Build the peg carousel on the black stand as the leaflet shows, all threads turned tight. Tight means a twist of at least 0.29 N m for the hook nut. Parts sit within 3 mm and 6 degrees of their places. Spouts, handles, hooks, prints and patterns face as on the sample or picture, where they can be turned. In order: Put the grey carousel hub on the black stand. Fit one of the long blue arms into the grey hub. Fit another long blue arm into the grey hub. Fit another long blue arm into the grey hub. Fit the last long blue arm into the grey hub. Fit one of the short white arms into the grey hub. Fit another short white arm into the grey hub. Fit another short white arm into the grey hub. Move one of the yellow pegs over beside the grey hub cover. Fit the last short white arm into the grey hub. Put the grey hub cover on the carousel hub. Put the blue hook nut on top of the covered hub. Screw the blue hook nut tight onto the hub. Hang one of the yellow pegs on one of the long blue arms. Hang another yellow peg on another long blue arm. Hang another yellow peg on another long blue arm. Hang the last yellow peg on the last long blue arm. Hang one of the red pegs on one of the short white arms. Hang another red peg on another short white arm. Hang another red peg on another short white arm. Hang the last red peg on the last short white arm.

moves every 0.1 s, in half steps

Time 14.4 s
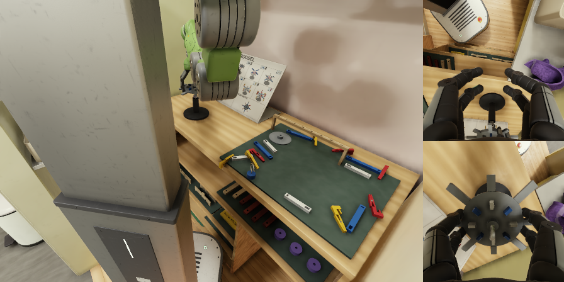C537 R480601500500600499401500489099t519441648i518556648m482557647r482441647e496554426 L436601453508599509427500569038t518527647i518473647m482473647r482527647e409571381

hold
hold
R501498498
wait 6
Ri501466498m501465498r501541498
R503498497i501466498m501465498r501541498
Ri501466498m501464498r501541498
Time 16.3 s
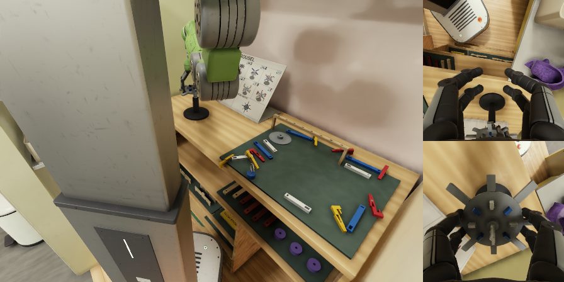C537 R481602499501600497401501489099t519441648i518556648m482557647r482440647e496553427 L436601453508599508427500569038t518527647i518473647m482473647r482527647e409571381

R500508497i501467499m501465499r501540499
R500512497t499517501i501469499m501467499r501539499
R501512498t499516501i501470499m501469499r501537499
R501512498i501471500m501470500r501536500
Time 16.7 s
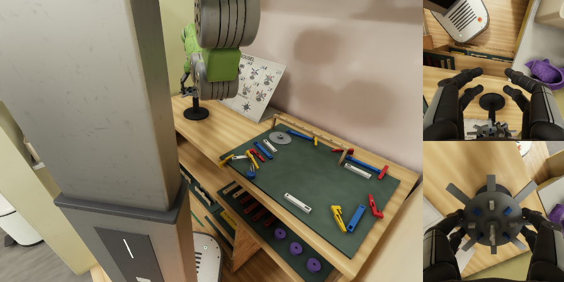C537 R480605499501600497401501489099t519441648i518556648m482557647r482440647e495554427 L436601453508599508427500569038t518527647i518473647m482473647r482527647e409571381

R503510497t499515502i501472500m501470500r501535500
R501510496i501472500m501471500r501535500
R500508497i501472500m501471500r501535500
Rt499517501i501469499m501467499r501538499
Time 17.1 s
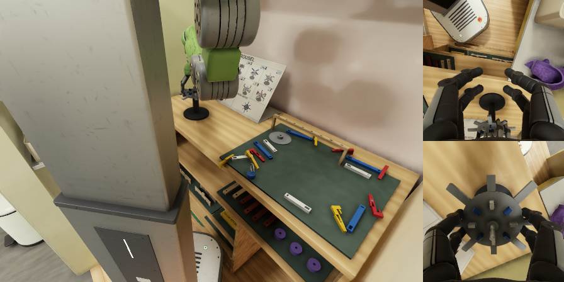C537 R480607499501600497401501489099t518441648i518556648m482557647r482440647e495556426 L436601453508599508427500569038t518527647i518473647m482473647r482527647e409571381

Rt499519501i501466499m501465499r501541499
Rt499520501i501465498m501464498r501542498
Ri501465498m501464498r501542498
Rt499514501i501474500m501472500r501532500
R501500498t500505501i500491501m500491501r500511502
Rt500499500i500501500m500501500r500499500
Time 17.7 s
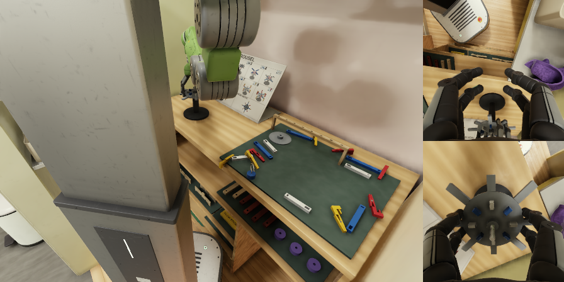C537 R480607499501600497401501489101t519440648i518557648m482558647r482440647e495556426 L436601453508599508427500569038t518527647i518473647m482473647r482527647e409571381

R501500496t500499500i500501500m500501500r500499500
Rt500498500i500502500m500502500r500499500
Rt500498500i500502500m500502500r500498500
R501498498t500494499i500506500m500506500r500495500
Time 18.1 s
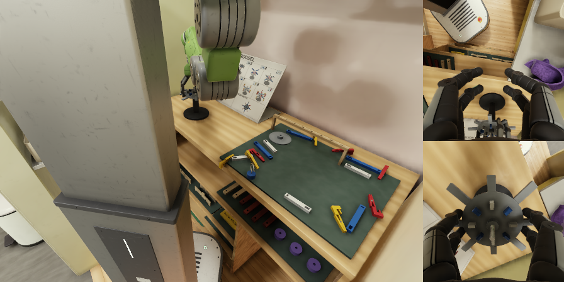C537 R480608499501600497401501489106t519437648i518559648m482560647r482437647e495556426 L436601453508599508427500569038t518527647i518473647m482473647r482527647e409571381

Rt500489499i500512500m500512500r500488500
R501496498t500491499r500490500
R500486497i500508499r500495499
R500474497r500501500
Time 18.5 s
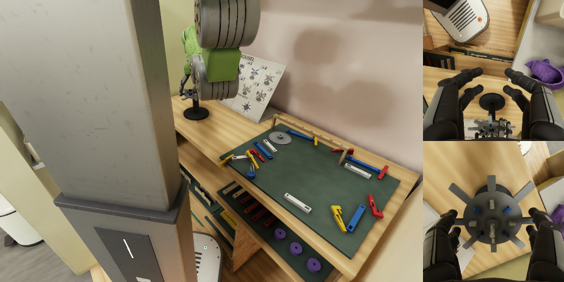C537 R480606499501600497401501489126t519428647i518571647m482572647r482427647e495556426 L436601453508599508427500569038t518527647i518473647m482473647r482527647e409571381

R501470498r500501500
R501474498
R501482498
hold
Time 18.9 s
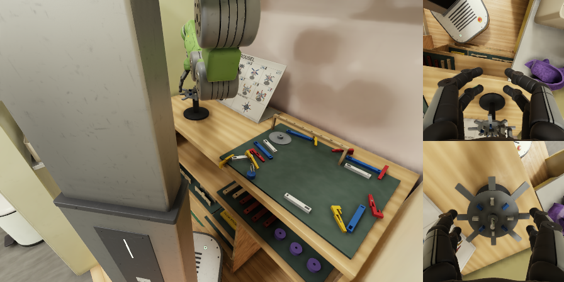C537 R480601499501600497401501489126t519428647i518572647m482572647r482427647e495553427 L436601453508599508427500569038t518527647i518473647m482473647r482527647e409571381

hold
hold
R511490480t500505500i500495500m500496500r500505500
R526480462t500511500i500489500m500490500r500511500
R549476442500496500500t500511500i500489500m500490500r500511500
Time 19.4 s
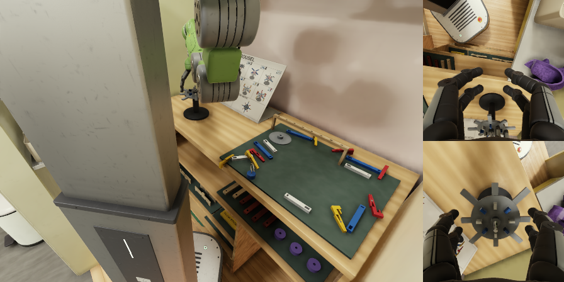C537 R483599496501600497401501489119t519433647i518567647m482568648r482432647e497554423 L436601453508599508427500569038t518527647i518473647m482473647r482527647e409571381

R575476429500494500500t500509499i500489499m500490499r500511499
R602486428499492502500t500506499i500489499m500491499r500511499
R618498433499490502500t500505500i500489500m500490500r500511500
R626506439498488499500t500505500i500488500m500489500r500512500e545496441 Le500502503
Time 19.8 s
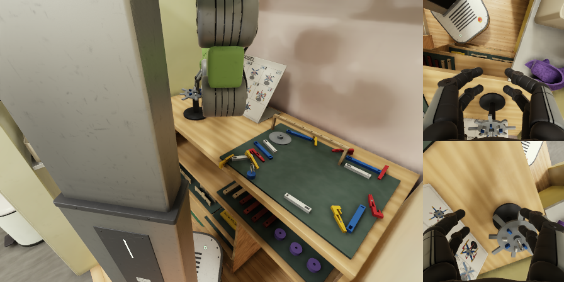C537 R503596481500600498401500483094t519443646i518553646m482555647r482446646e506555408 L436601453508599508427500569038t518527647i518473647m482473647r482527647e409571381

R626510445498486499500t500507500i500487500m500488500r500513500
R628514446498486499500t500508500i500488500m500489500r500512500
R627516448498486499500t500508500i500488500m500489500r500512500e535516466
R628514446498486499500t500508500i500494500m500488500r500510500e534518474
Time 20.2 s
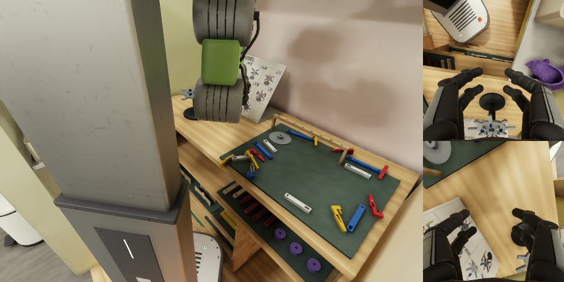C537 R531599470500600498404500473072t519451647i518540646m482542647r482460647e514556398 L436601453508599508427500569038t518527647i518473647m482473647r482527647e409571382

R628516446500488497500t500509500i500495500m500490500r500505500e533514478
R626514442500488497500t500509500i500496500m500495500r500504500e533506478
R624516435498486499500t500511500i500496500m500497500
R619516429500486500500t500504500i500492499m500492499r500509499
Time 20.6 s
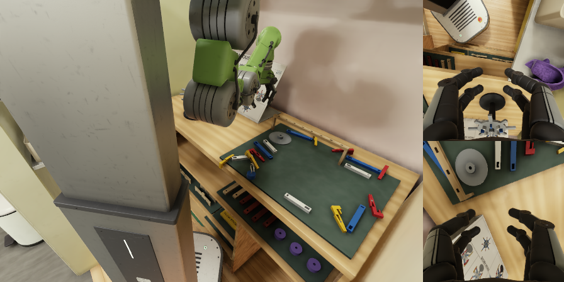C537 R558603458500600498407499463056t519462647i518534646m482534647r482466647e521558393 L437601453508599508427500569038t518527647i518473647m482473647r482527647e409571382

R614516422501486498500t500515497i500475493m500475493r500525493e530514478 Le500498500
R607516414500488497500t500502500i500500501m500500499r500499500e529514477
R602516408500488497500i500506501m500506501r500493501
R598514404501486498500i500513503
